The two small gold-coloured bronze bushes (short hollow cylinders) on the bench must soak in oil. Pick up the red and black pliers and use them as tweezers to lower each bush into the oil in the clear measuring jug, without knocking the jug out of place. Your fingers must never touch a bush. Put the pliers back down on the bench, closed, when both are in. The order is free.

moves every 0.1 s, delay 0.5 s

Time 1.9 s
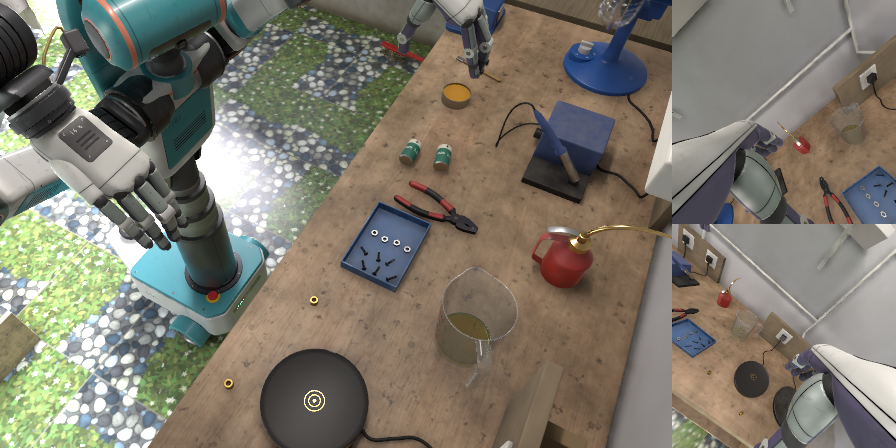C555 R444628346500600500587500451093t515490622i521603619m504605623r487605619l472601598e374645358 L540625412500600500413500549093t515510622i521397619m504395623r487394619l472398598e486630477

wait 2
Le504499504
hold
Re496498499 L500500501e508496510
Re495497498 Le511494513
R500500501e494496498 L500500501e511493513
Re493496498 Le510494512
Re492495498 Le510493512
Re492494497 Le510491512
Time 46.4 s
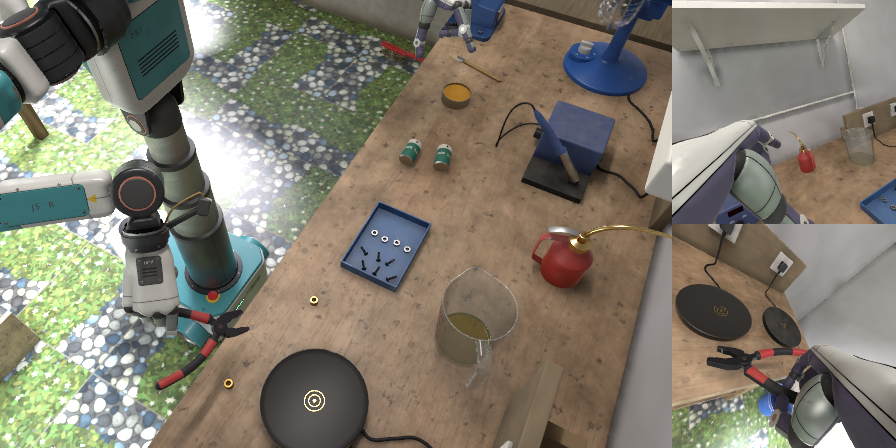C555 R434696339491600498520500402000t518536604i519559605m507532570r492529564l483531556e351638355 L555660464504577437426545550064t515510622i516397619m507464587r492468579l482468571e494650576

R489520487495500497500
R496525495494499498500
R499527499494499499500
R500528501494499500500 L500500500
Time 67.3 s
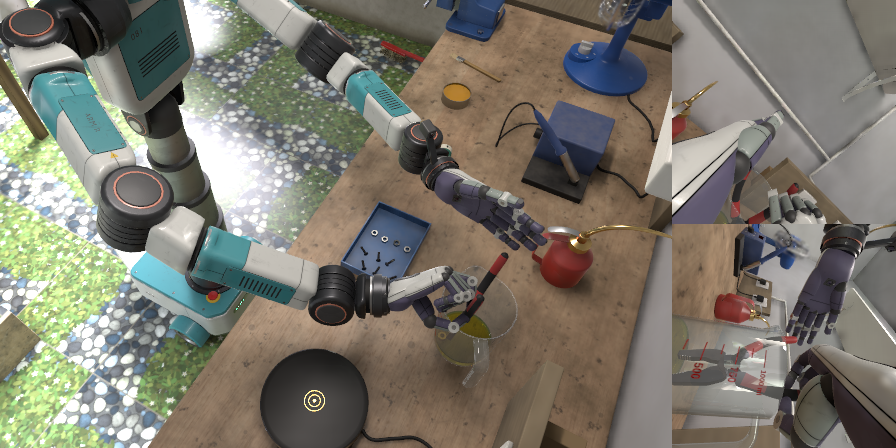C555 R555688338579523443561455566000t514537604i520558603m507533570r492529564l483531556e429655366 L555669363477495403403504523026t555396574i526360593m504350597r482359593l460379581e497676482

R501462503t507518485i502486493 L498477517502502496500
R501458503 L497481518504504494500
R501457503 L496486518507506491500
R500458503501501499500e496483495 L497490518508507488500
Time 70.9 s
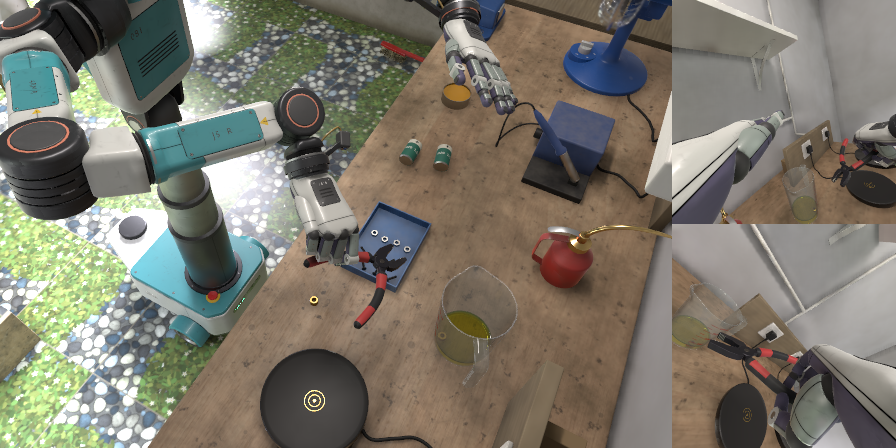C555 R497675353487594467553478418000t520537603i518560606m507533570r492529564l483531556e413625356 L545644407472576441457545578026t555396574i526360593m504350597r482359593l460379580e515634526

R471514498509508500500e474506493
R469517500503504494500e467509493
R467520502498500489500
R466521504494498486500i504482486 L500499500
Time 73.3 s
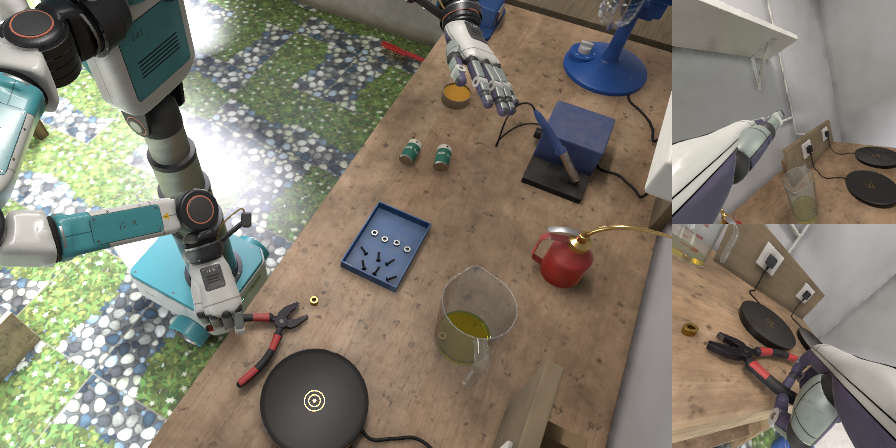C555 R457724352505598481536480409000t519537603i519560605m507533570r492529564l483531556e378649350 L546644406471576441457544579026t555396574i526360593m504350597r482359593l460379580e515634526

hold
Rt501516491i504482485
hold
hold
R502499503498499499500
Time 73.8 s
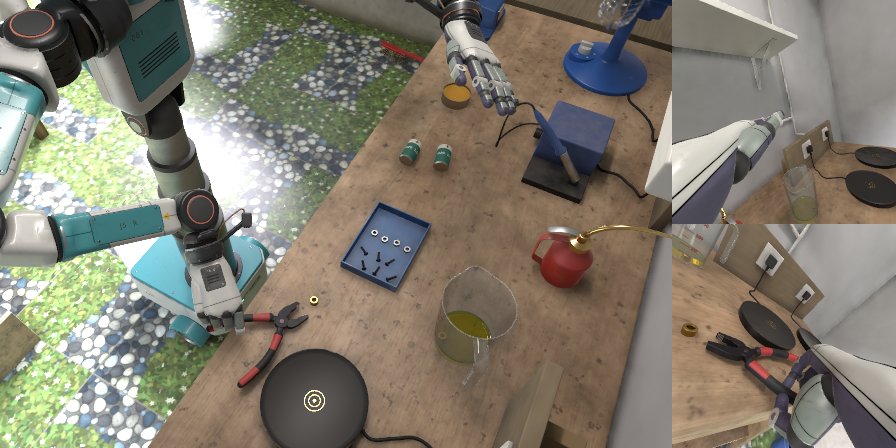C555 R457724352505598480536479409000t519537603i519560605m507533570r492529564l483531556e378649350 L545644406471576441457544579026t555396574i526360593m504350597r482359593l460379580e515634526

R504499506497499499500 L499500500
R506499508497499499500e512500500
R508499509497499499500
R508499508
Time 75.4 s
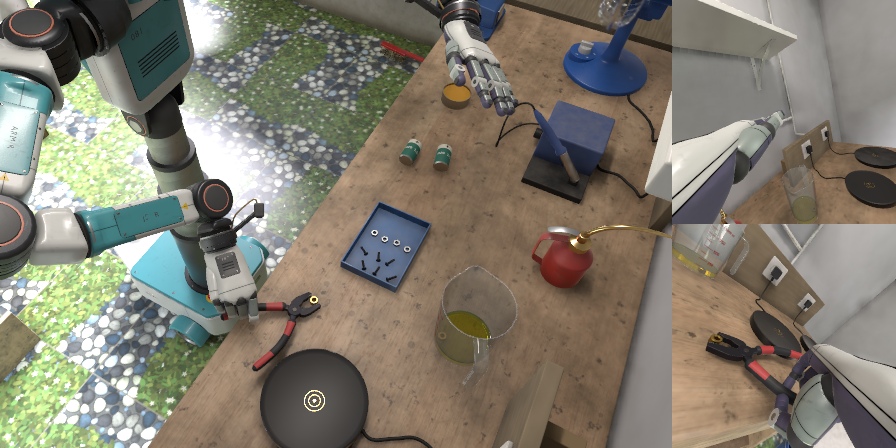C555 R463724357507596475537474411000t519537604i519559604m507533570r492529564l483531556e387651350 L545644406471576441457544579026t555396574i526360593m504350597r482359593l460379580e515634526

R500500502494500502500
R499500503495499501500
R499500503497499500500t500516491
R499500502497499500500
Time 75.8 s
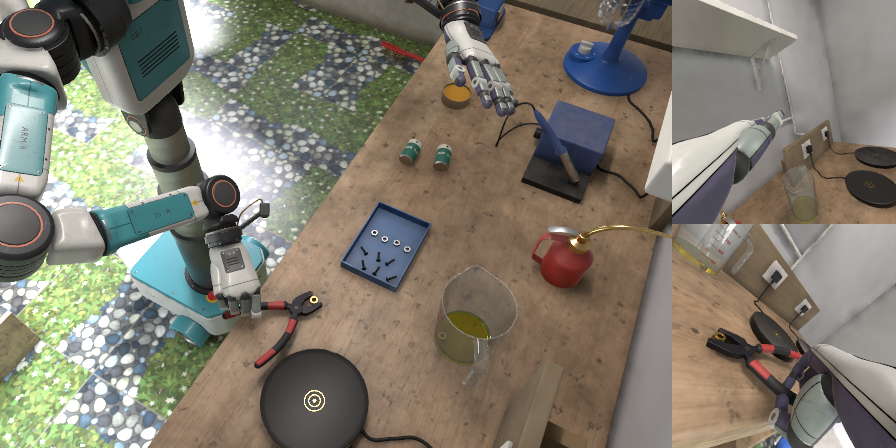C555 R464724358502594465537467413000t519537604i519559604m507533570r492529564l483531556e393653351 L546645406471576441457544579026t555396574i526360593m504350597r482359593l460379580e515634526

R498500502496499500500
R498500503497499499500
R499499503497498499500
R498499503496498500500e504498500
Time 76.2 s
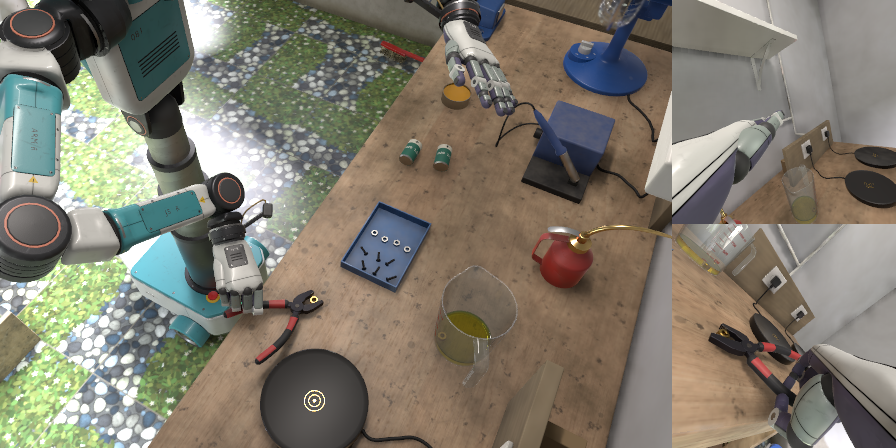C555 R464724359501591459539462416000t519537603i519559604m507533570r492529564l483531556e396654352 L545645406471576441457544579026t555396574i526360593m504350597r482359593l460379580e515634526

R498499502496499499500
R499499502497499499500 L501500500
R500500502497498499500 L501500500
R500500502497498499500
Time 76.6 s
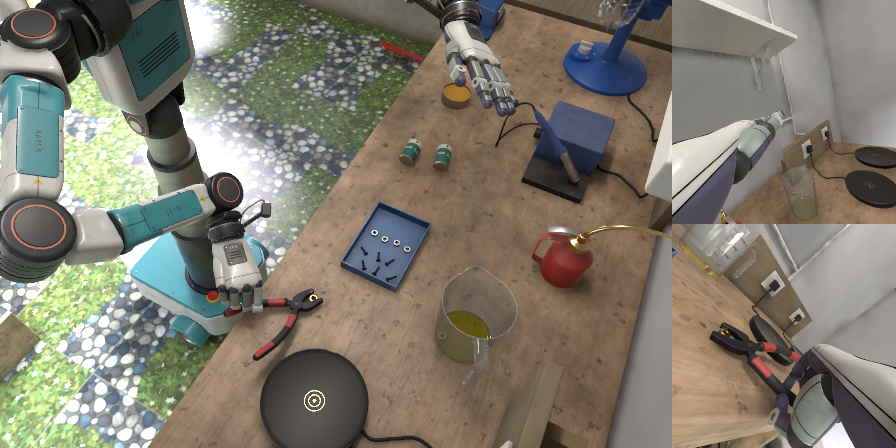C555 R463724359502589455540458419000t519537603i519559604m507533570r492529564l483531556e397655352 L545645406471576441457544579026t555396574i526360593m504350597r482359593l460379580e515634526

R499500502497498499500
R498499502496498499500
R498499502496498499500
R498499502497499499500
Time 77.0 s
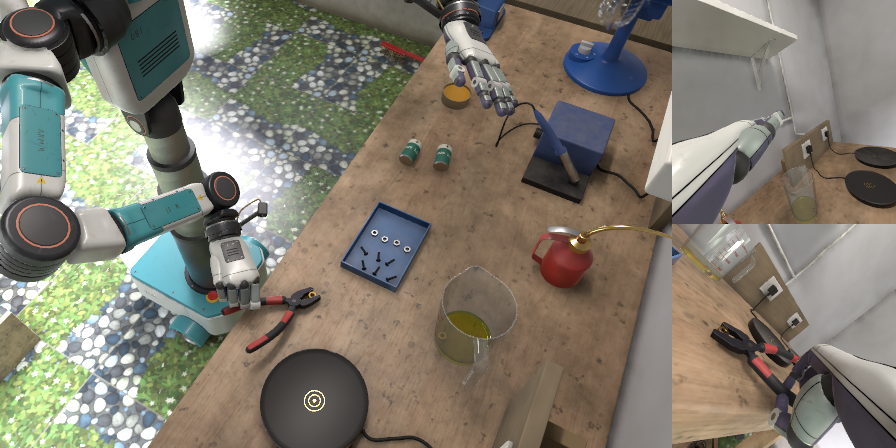C555 R463724360505587451541453422000t519537603i519559604m507533570r492529564l483531556e398656353 L545645406471576441457544579026t555396574i526360593m504350597r482359593l460379580e515634526

R498499502497499498500
R498499502496499498500
R498499502496499499500
R498499502496499499500
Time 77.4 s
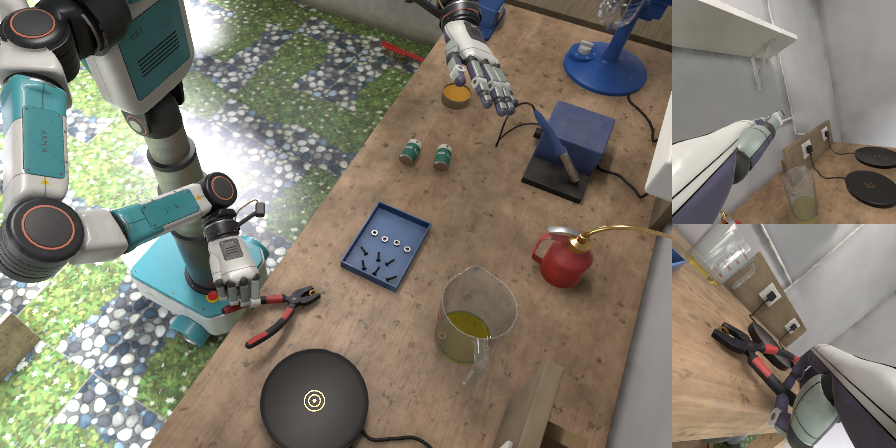C555 R462724360508584447542449425000t519537604i519559604m507533570r492529564l483531556e398657353 L545644406471576441457544579026t555396574i526360593m504350597r482359593l460379580e515634526

R499498502496498499500
R499498502496498499500
R498498502496499498500t499516491
R498498502496499498500
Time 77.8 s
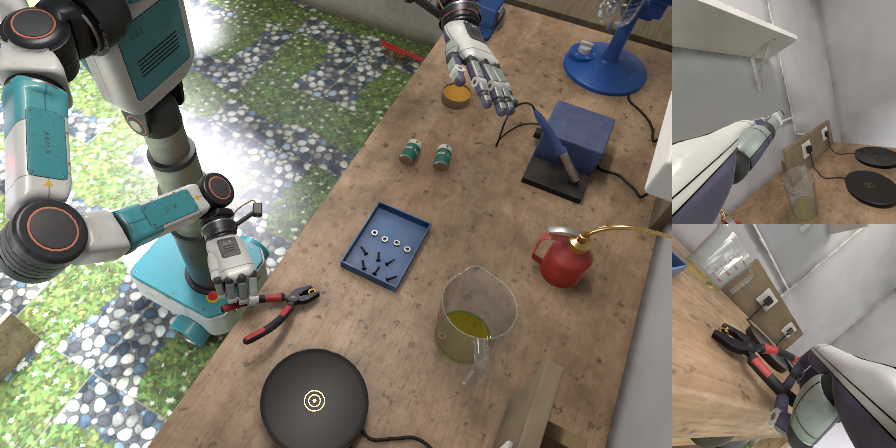C555 R462724361510582443541444428000t519537604i519559604m507533570r492529564l483531556e399658353 L545644406471576441457544579026t555396574i526360593m504350597r482359593l460379580e515634526

R498498502495499499500e498507501
R498497503494498499500e495510501 L499499501
R500497502495498498500e490514502
R499496501495499498500e485518503 L500500499
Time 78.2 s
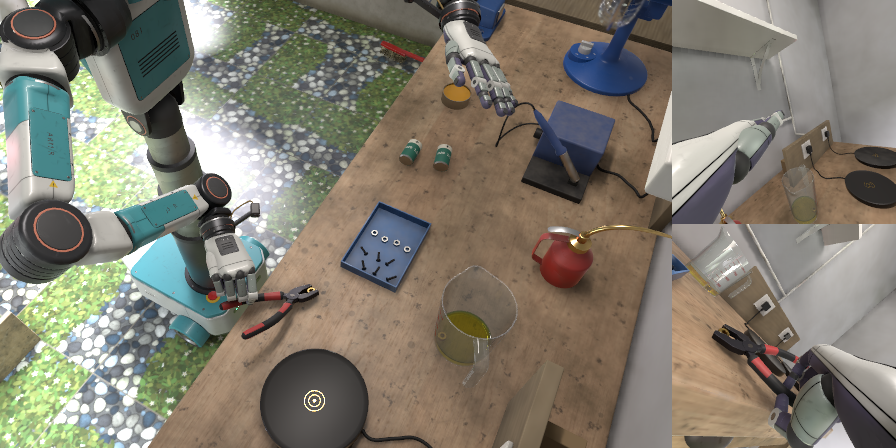C555 R462724361514578438541439432000t519537604i519559604m507533570r492529564l483531556e400659354 L545645406471576441457544579026t555396574i526360593m504350597r482359593l460379580e515634526

R497496500494499498500e484518503
R498497501494498498500e486515503
R499497501494497497500
R499497501494497496500e494506502
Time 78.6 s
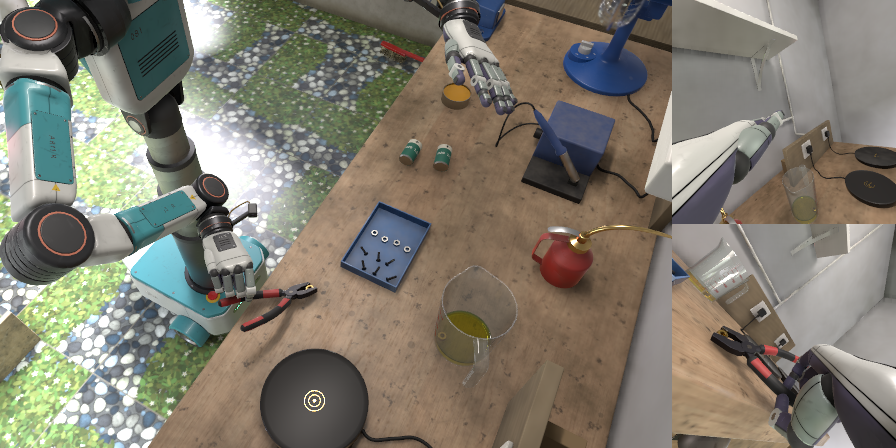C555 R462723362517573433541433438000t519537604i519559604m507533570r492529564l483531556e398664355 L545645406471576441457544579026t555396574i526360593m504350597r482359593l460379580e515634526

R499498501495497496500 L500500501
R499498500495497495500e494506501
R499498500495496495500
R498498500495496495500e492505501
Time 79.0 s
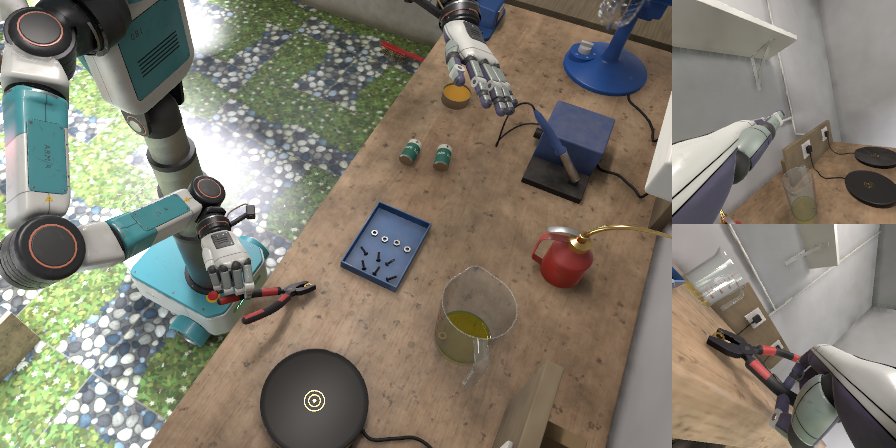C555 R461721362521566428540427445000t518537604i519559604m507533570r492529564l483531556e392670356 L545644406471576441457544579026t555396574i526360593m504350597r482359593l460379580e515634526

R499497500495496495500
R499498501496496495500e492505502
R499498501497496494500
R499498500497496493500e491505502
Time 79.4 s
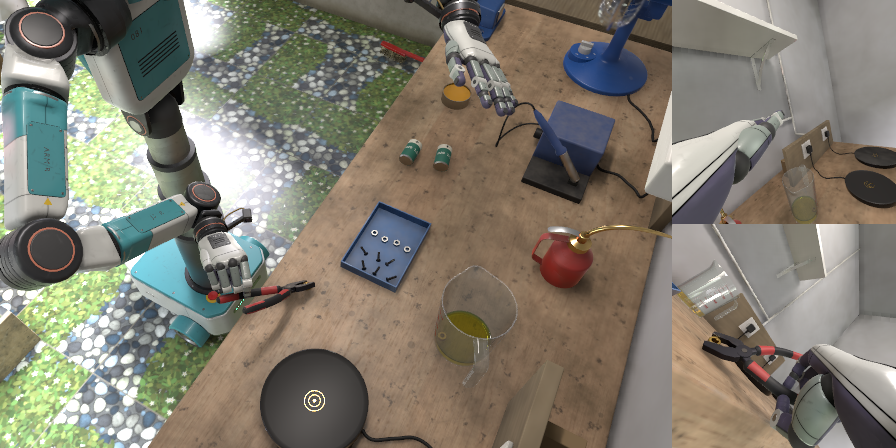C555 R461720362529559425537420452000t517537604i519559604m507533570r492529564l483531556e390672356 L545645406471576441457544579026t555396574i526360593m504350597r482359593l460379580e515634526

R499496499499496492500e488505502
R499494499501496490500e485505502
R499491499504496487500e484504502
R498488498506496485500e483503502
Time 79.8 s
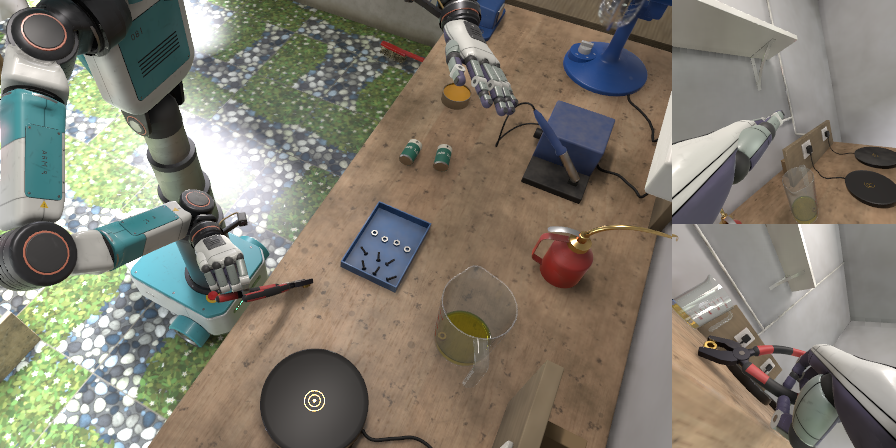C555 R461719362538551423533415459000t516536604i519559603m507533570r492529564l483531556e386674357 L545644406471576441457544579026t555396574i526360593m504350597r482359593l460379580e515634526

R498483498505496485500t505517489i503485489e483500501 L499499500
R500478497504496485500e485498500 L501500500
R502471497503496485500
R502465498502496485500t510517489i502486490
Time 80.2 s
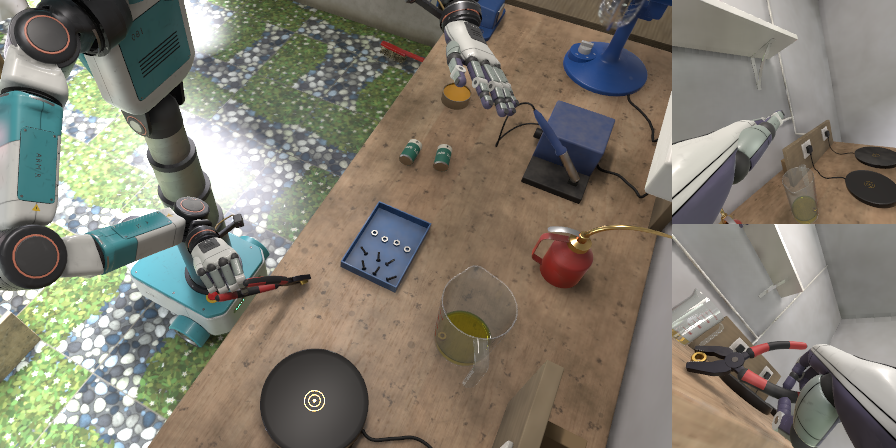C555 R461717361550546426522411460000t513536605i519557602m507533570r492529564l483531556e380676358 L545645406471576442457544579026t555396574i526360593m504350597r482359593l460379580e515634526

R502463498501496485500
R501465497501497486500 L499499501
R501471497501497488500
R500478498500498491500
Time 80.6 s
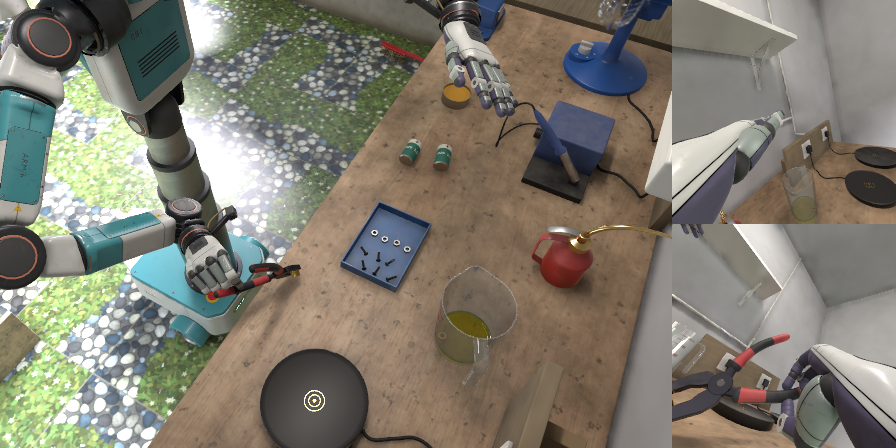C555 R462707360564538433504411454000t510537604i520557602m507533570r492529564l483531556e373675358 L545645406471576441457544579026t555396574i526360593m504350597r482359593l460379580e515634526

R499488500500499495500t510517488i502486490
R499496500
hold
Rt511518487
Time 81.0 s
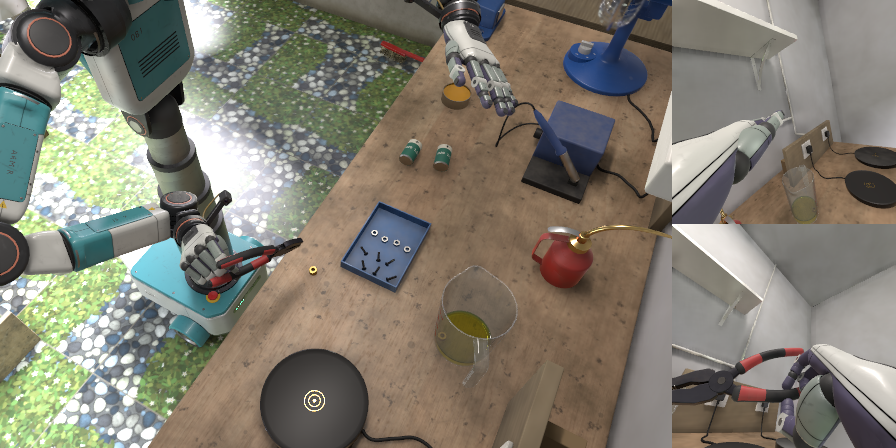C555 R463692359574525437489413453000t511537604i520557603m507533570r492529564l483531556e371671356 L545644406471576441457544579026t555396574i526360593m504350597r482359593l460379580e515634526

hold
hold
R500499500502499503500i502487491
R500499500505499508500
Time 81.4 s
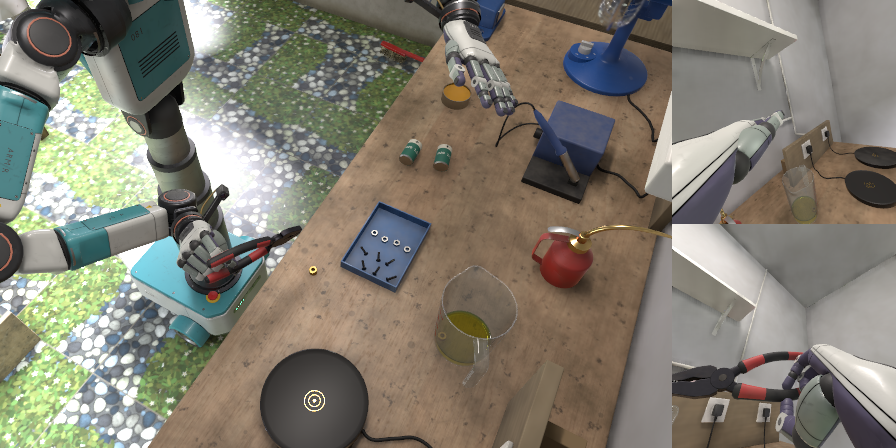C555 R463689359575522438486413453000t511537604i520557603m507533570r492529564l483531556e370670356 L545644406471576441457544579026t555396574i526360593m504350597r482359593l460379580e515634526

R500498499506499511500
R501499499507499514500
R501499499508499515500e494483496
R501498500508498515500
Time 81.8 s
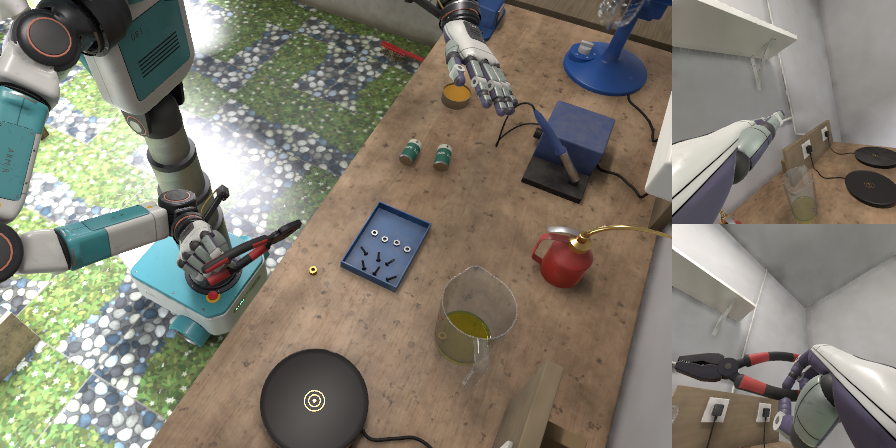C555 R463689359575522438487413452000t514536605i520557603m507533570r492529564l483531556e370670356 L545644406471576441457544579026t555396574i526360593m504350597r482359593l460379580e515634526

R501498500508498515500 L499499501
R501499499508499516500
R501499498508499516500
R501499498508498515500t507519485i502487492
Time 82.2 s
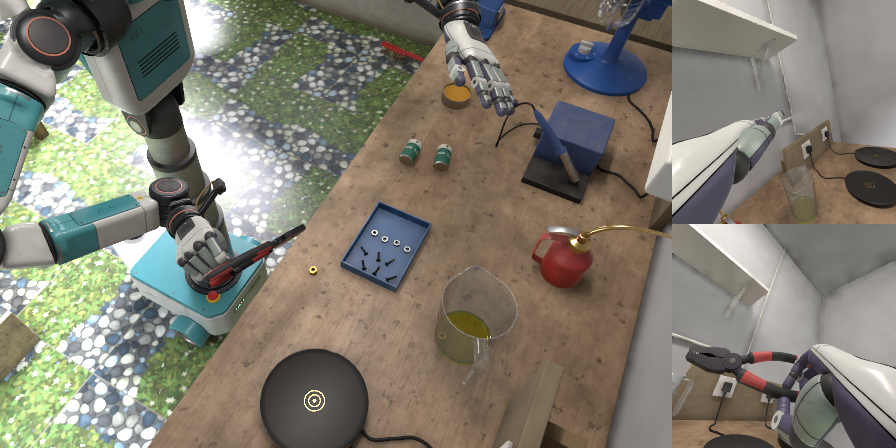C555 R464690358569545443506418443000t516536605i520558603m507533570r492529564l483531556e366664354 L546645406471576441457544579026t555396574i526360593m504350597r482359593l460379580e515634526

R501499499508498515500
R501499499508499515500
R502499499508499515500
R503499499508499515500
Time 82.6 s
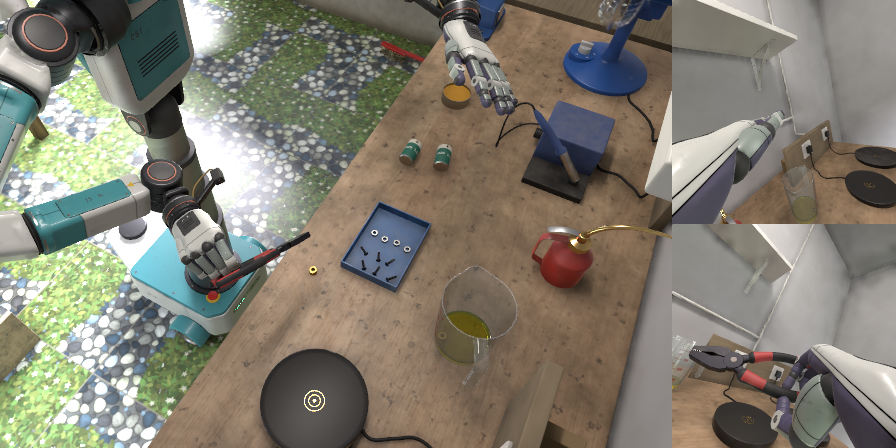C555 R464691358556567451526430434000t516536605i520558603m507533570r492529564l483531556e364657353 L546645406471576441457544579026t555396574i526360593m504350597r482359593l460379580e515634526

R503499500508498515500t502518488i503484489
R502499500508499515500
R502498500508501514500e515493497
R502496500508502513500
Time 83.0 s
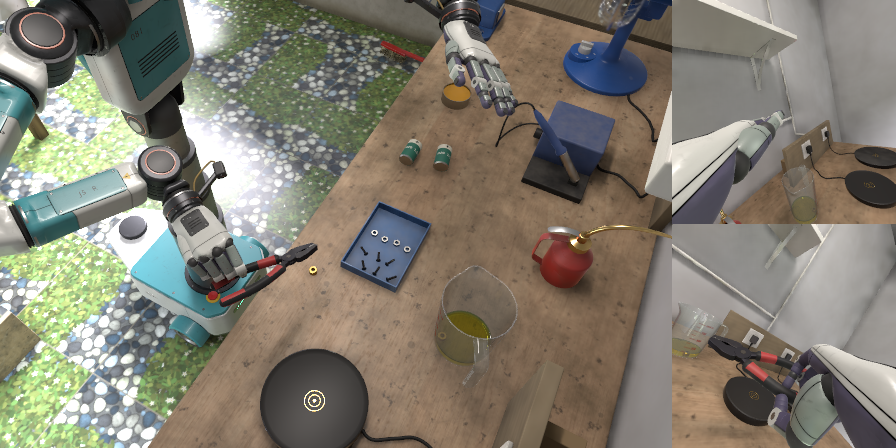C555 R464692358539584461543447427000t521537604i520560605m507533570r492529564l483531556e364653352 L545645406471576441457544579026t555396574i526360593m504350597r482359593l460379580e515634526

R502495501508503512500
R502495502507504512500
R502494501507504512500
R502495501507504512500
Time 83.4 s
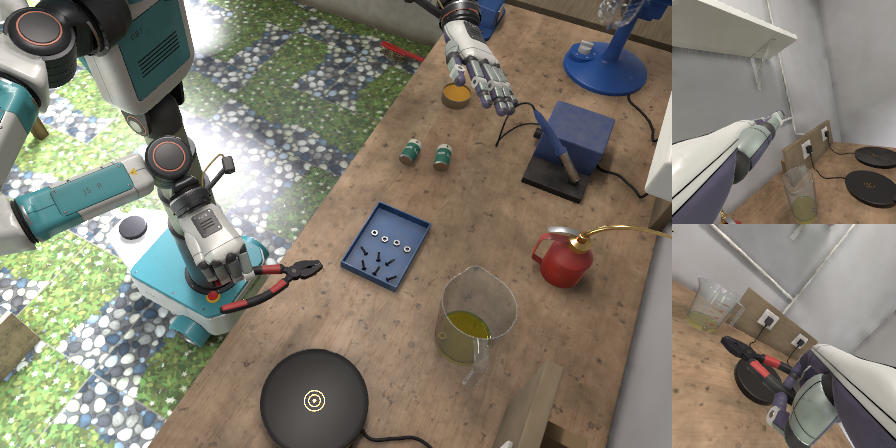C555 R465693358518595473553468422000t522537604i518560605m507533570r492529564l483531556e369651351 L545644406471576441457544579026t555396574i526360593m504350597r482359593l460379580e515634526

R502495501507504512500t500517489i504483488
R502495502507504511500
R502495502507504511500
R501497502506503509500
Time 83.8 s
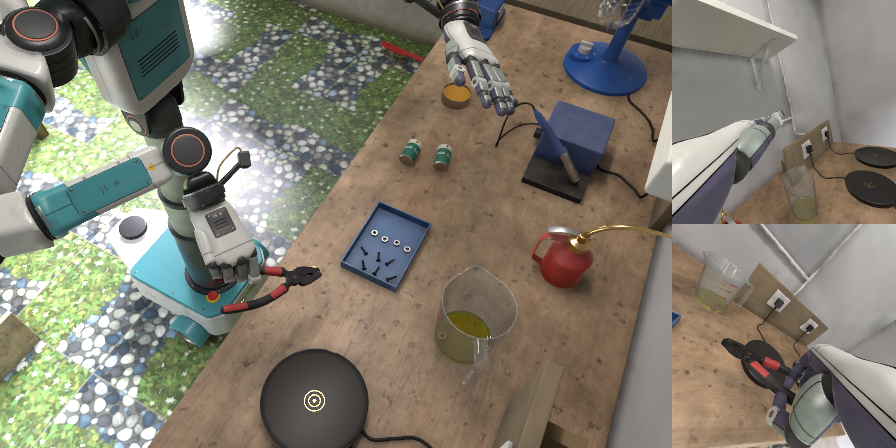C555 R465691359498599484554488416000t522537604i518560605m507533570r492529564l483531556e378650350 L545645406471576441457544579026t555396574i526360593m504350597r482359593l460379580e515634526

R498503501503500502500
R493508501500498494500
R488513501498496488500 L497498501
R488516502497495485500
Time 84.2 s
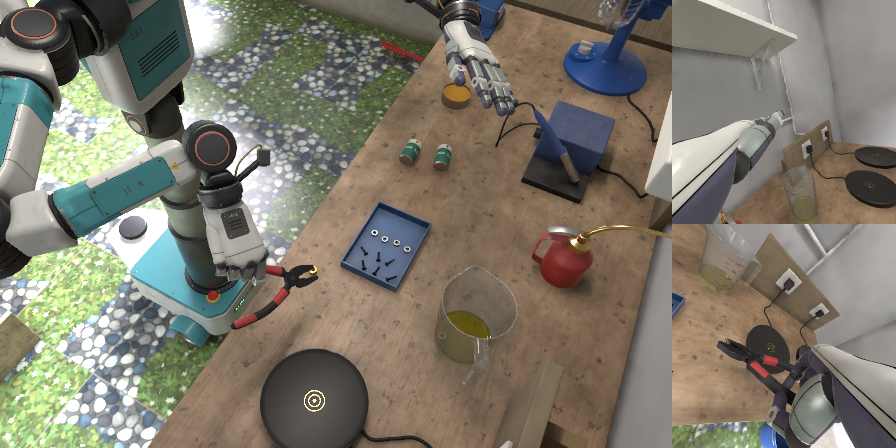C555 R465690360479598496549507413000t522537604i518560605m507533570r492529564l483531556e387649350 L545645406471576441457544579026t555396574i526360593m504350597r482359593l460379580e515634526

R490518502496495485500t499517489i504483487
R491519502496495486500
R493522502496495489500
R496526502495497493500
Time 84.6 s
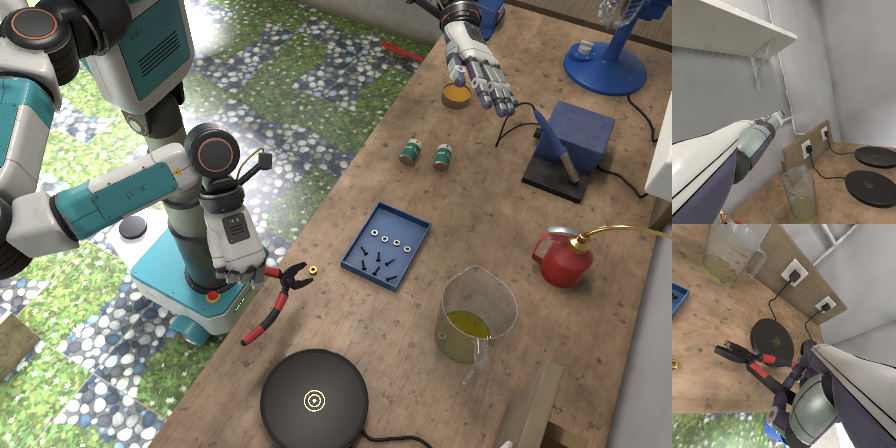C555 R463692360482598498550507414000t522537604i518560605m507533570r492529564l483531556e385650350 L545644406471576442457544579026t555396574i526360593m504350597r482359593l460379580e515634526

R499528501494498496500
R499528501494499497500
R498524501496499497500e504507502
R499520501497499498500
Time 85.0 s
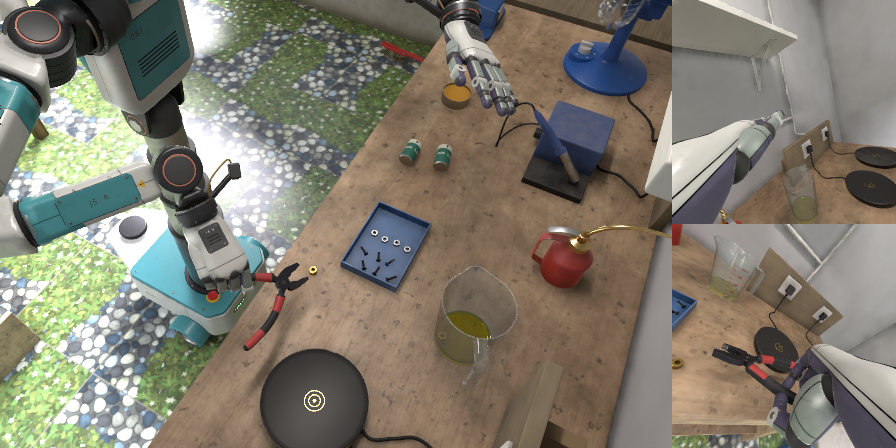C555 R460703360504599491557490419000t521537604i518560605m507533570r492529564l483531556e367651351 L545644406471576441457544579026t555396574i526360593m504350597r482359593l460379580e515634526

R500516500
R500515501
R500512501
R500508501
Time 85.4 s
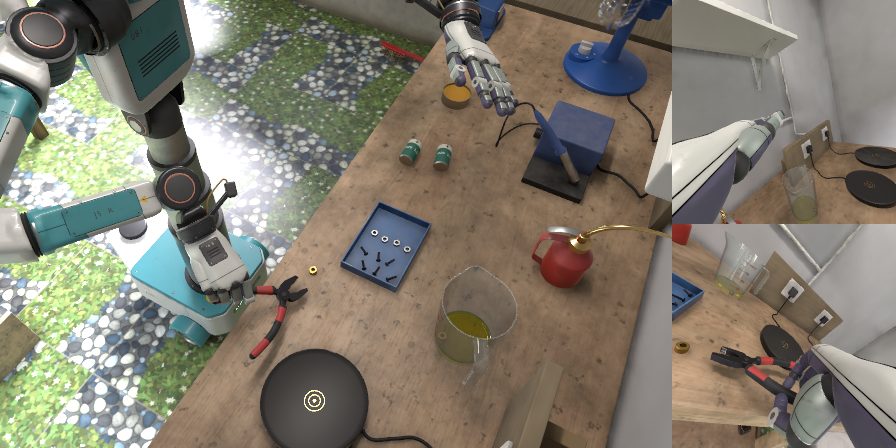C555 R459716360509598484558481421000t520536604i518560605m507533570r492529564l483531556e367656352 L545644406471576441457544579026t555396574i526360593m504350597r482359593l460379580e515634526

R499504501
hold
hold
Rt499517489i504483487
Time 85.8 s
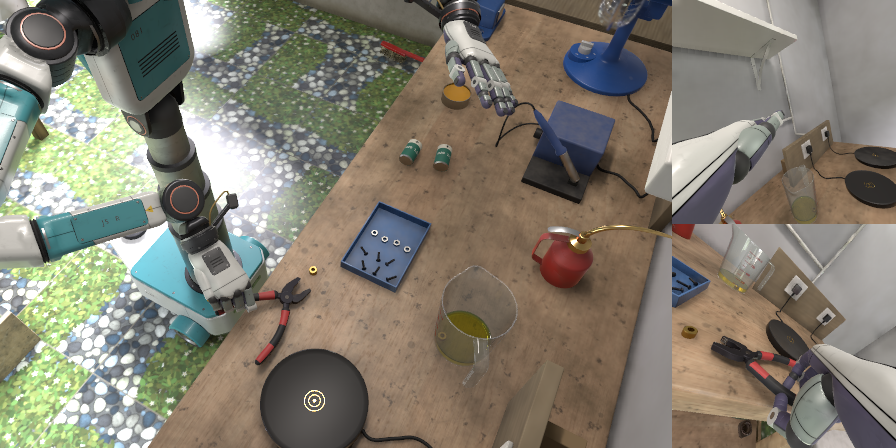C555 R460722360510598482559480422000t521537604i519560605m507533570r492529564l483531556e368659353 L545644406471576441457544579026t555396574i526360593m504350597r482359593l460379580e515634526

R499498501 L499499501
R500499500
R500499499
R500499498
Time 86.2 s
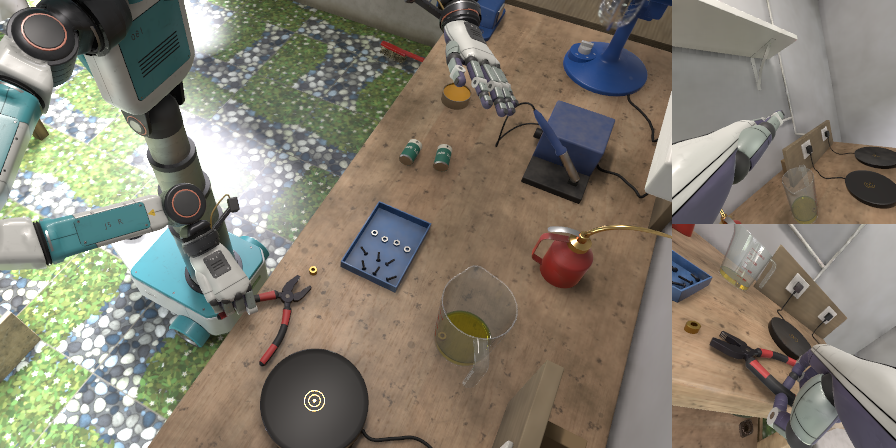C555 R460724361510598482559480422000t521536604i519560605m507533570r492529564l483531556e368659353 L546645406471576441457544579026t555396574i526360593m504350597r482359593l460379580e515634526

hold
hold
hold
R499498501500500498500
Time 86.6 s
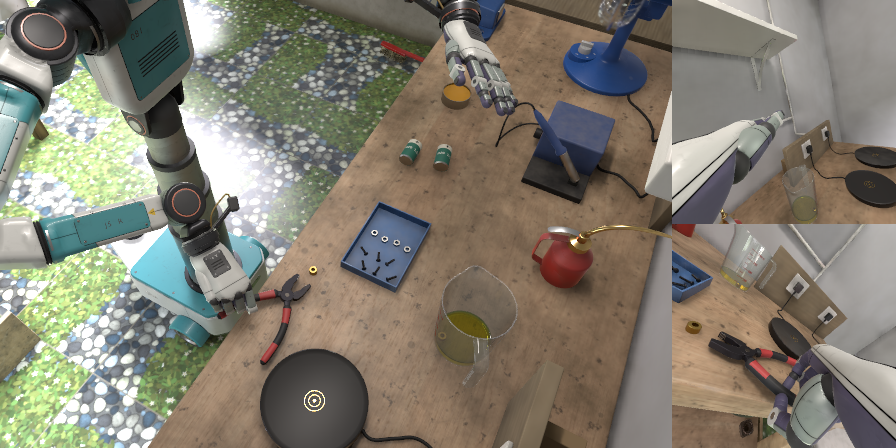C555 R460724361510598482559480422000t520536604i519560605m507533570r492529564l483531556e368659353 L546645406471576441457544579026t555396574i526360593m504350597r482359593l460379580e515634526

R499497500499500496500
R499497499499500495500
R499497499500500494500
R502498500502502494500
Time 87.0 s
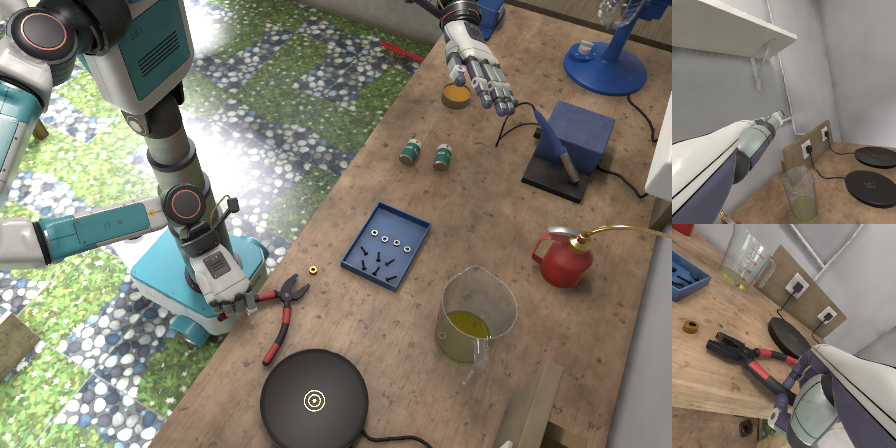C555 R460724360510598482558480421000t519536604i519560605m507533570r492529564l483531556e368659353 L545645406471576441457544579026t555396574i526360593m504350597r482359593l460379580e515634526

R506500502504504494500
R511502505507505495500
R513503507509506495500
R511504506509505496500
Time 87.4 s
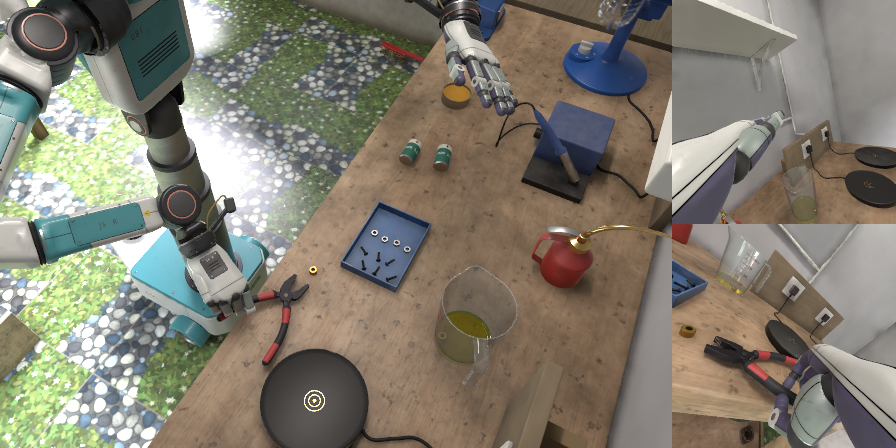C555 R460723360517597482557475421000t519536604i519560605m507533570r492529564l483531556e366658353 L545645406471576441457544579026t555396574i526360593m504350597r482359593l460379580e515634526

R508505504509503498500
R504506503509501499500
R501506501509500500500 L499499500
R500506500507499500500 L501500500
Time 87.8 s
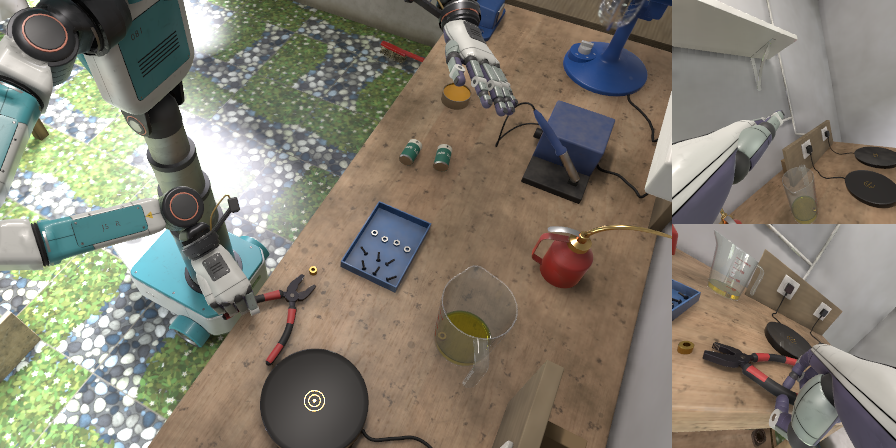C555 R464724362524597490549480415000t518536604i519560605m507533570r492529564l483531556e369661353 L546645406471576441457544579026t555396574i526360593m504350597r482359593l460379580e515634526

R501505500505499500500t500514491i502488492 L501500501
R500502501503499500500t500505497i501496498r500500499
R500500501t500499500i499501501r500499500l501500500
Rr499500500l499500500
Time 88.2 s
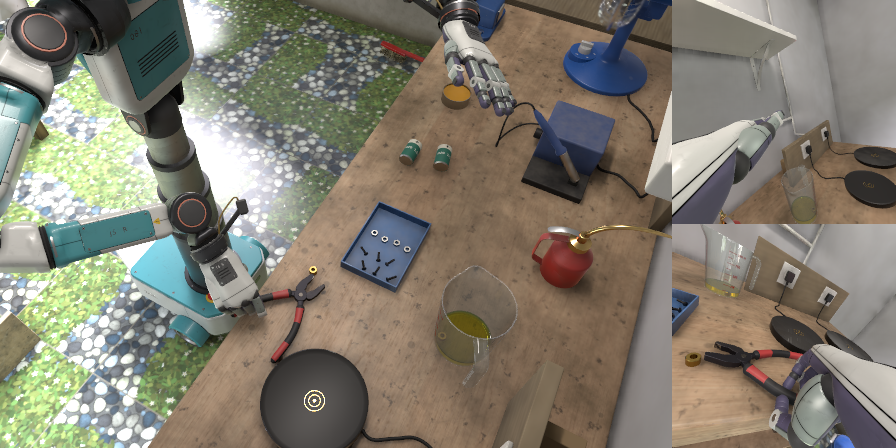C555 R466727363525597503546491412000t518536605i519558603m507533570r492529564l483531556e369661353 L545644406471576441457544579026t555396574i526360593m504350597r482359593l460379580e515634526

Rt501499499i499501500r500501500l499500500 L499499500
R498500500i499501500r500501500l500500501 L499499499
Rt500497499i499503500l501500500
R499500500t500493500i499507501m500500505r500500503l501500504
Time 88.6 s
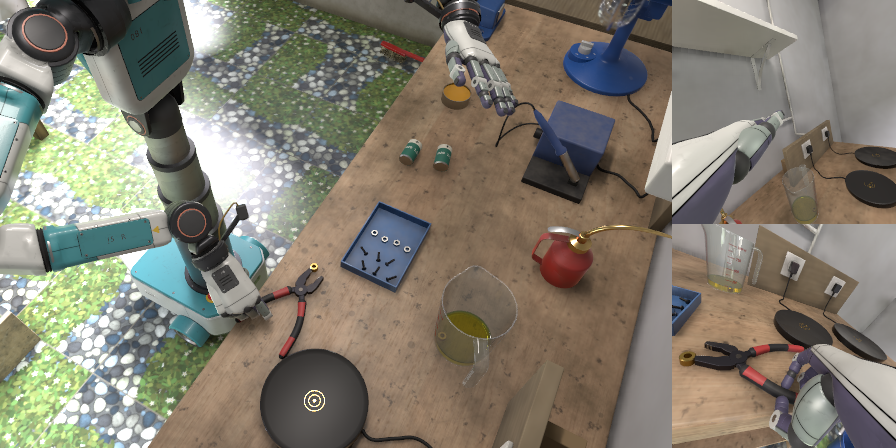C555 R467729364525597508547496412000t517535606i520559603m507533570r492529564l483531556e369661353 L545645406471576441457544578026t555396574i526360593m504350597r482359593l460379580e515634526

Rt499491499i498511501m500499507r499501505l500500504
Rt500494499i499507501m499502509r499501509l500500509
Rt500498499m499502509r499501506l500500505
Ri500499500m499503509r500502504l500501508
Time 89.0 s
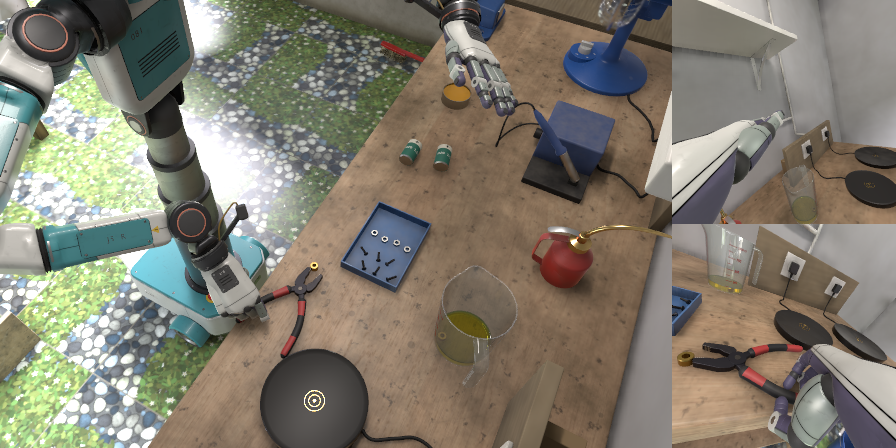C555 R467729363525597508547495412000t518533605i518561604m507533570r492529565l483531556e368661353 L545644406471576441457544579026t555396574i526360593m504350597r482359593l460379580e515634526

Rm500502507r500501503
Rm500501503r500501503l500501506
Rm500501503l500501502
Rm500501502r500500501l500501502
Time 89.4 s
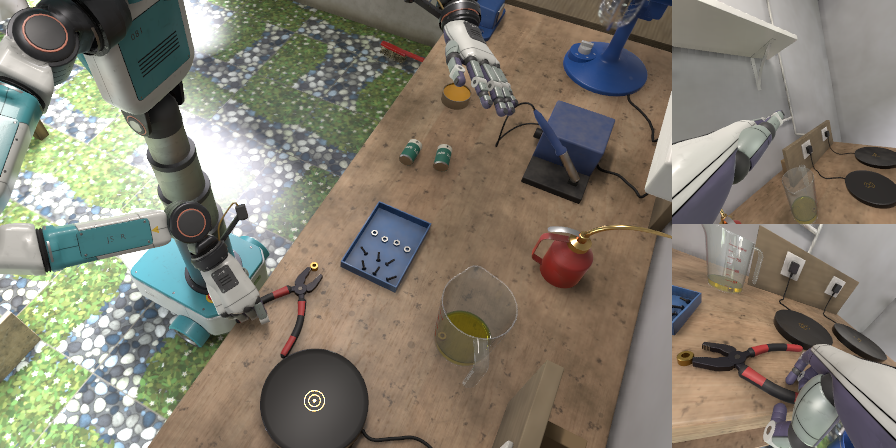C555 R466729363525597508547495412012t518525604i517570605m507534579r492530573l483531563e368661353 L545644406471576441457544579026t555396574i526360593m504350597r482359593l460379580e515634526

Rr500499501l500501502 L500500500
L500500499
hold
hold
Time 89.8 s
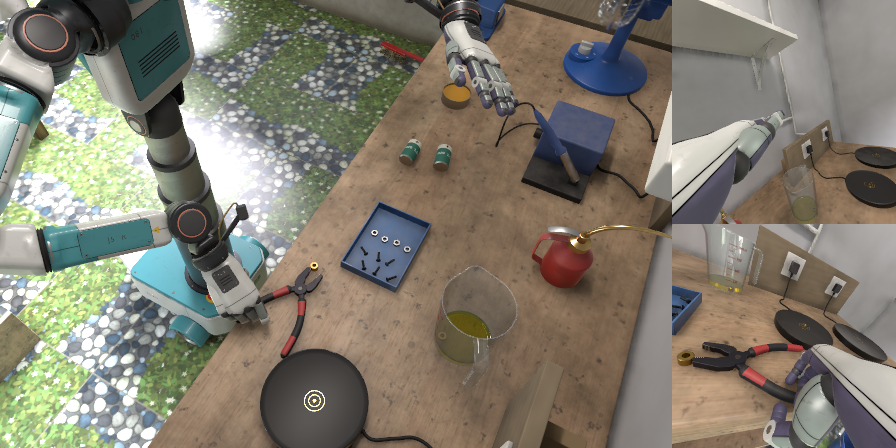C555 R466729364525597508547495412011t518526604i517569605m506535585r492532577l482532569e368661353 L545644407472576441457544578026t555396574i526360593m504350597r482359593l460379580e515634526

hold
R500500501
R500500502
hold
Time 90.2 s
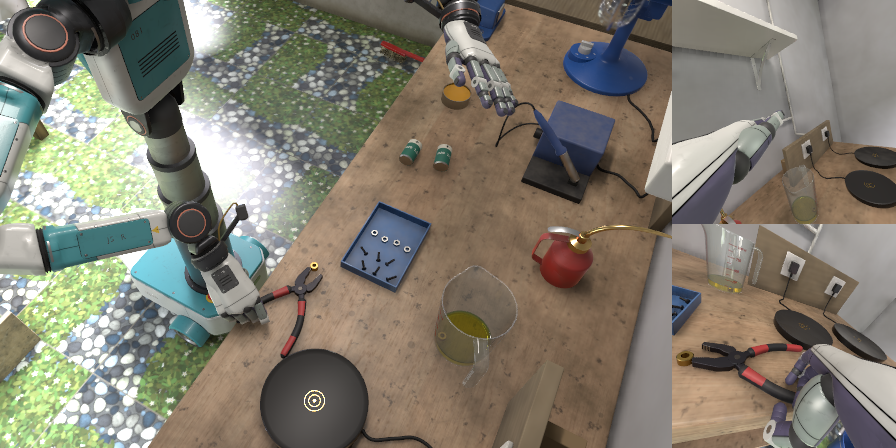C555 R466729363525597508547495412012t518526604i517569605m507536587r492531578l482532570e368660353 L545644406471576441457544579026t555396574i526360593m504350597r482359593l460379580e515634526

hold
hold
R500500502503495501500
R500500503504492502500
R500499501502494501500
